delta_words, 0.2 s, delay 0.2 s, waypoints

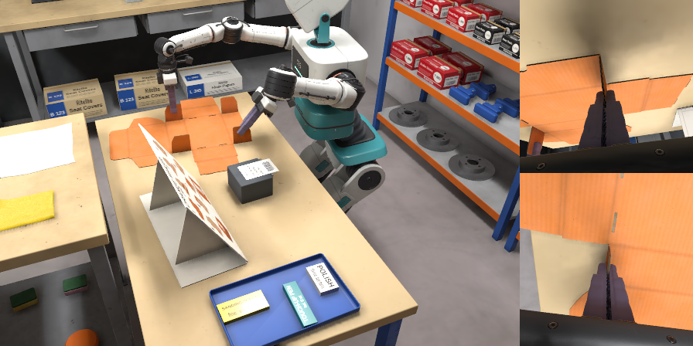R -354 937 1672, 0 100 0, 25 0 -97, 2. L -81 938 1507, -62 76 -16, 25 0 -97, 2. Base. Camera 1790, -1 60 80, 100 1 0

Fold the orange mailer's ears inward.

R right 7 up 4 away 2 tipnear 2 tipleft 8 open 1 L left 8 up 3 near 2 tipaway 2 tipright 8 open 1 B500500500
